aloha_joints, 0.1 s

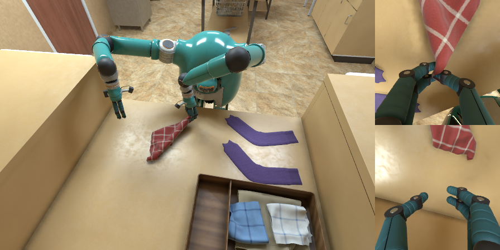R joints 93 95 -62 109 102 -90 8, 447 -368 205, 14 1 -99, 86 50 12, 36, tips 0 -27 146, 12 26 147, -12 26 147. L joints 134 17 -103 115 -79 63 -18, 290 -55 55, 16 14 -98, -70 -68 -21, 0, tips 0 1 142, 12 -6 146, -12 -2 145. Torso joints 459. Base. Camera 1010 120 878, -62 -17 -77, -22 98 -5
[2.337, 0.301, -1.794, 2.010, -1.381, 1.105, -0.310, 0.00, 0.000, 0.001, 0.142, 0.012, -0.006, 0.146, -0.012, -0.002, 0.145, 1.617, 1.664, -1.089, 1.906, 1.789, -1.573, 0.133, 0.29, 0.000, -0.027, 0.146, 0.012, 0.026, 0.147, -0.012, 0.026, 0.147, 0.459, 0.000, 0.000, 0.000]

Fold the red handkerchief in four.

[2.334, 0.308, -1.800, 2.038, -1.387, 1.096, -0.279, 0.00, 0.000, -0.014, 0.133, 0.012, 0.010, 0.138, -0.012, 0.010, 0.138, 1.618, 1.652, -1.088, 1.900, 1.785, -1.574, 0.138, 0.29, 0.000, -0.028, 0.146, 0.012, 0.026, 0.147, -0.012, 0.027, 0.147, 0.459, 0.000, 0.000, 0.000]
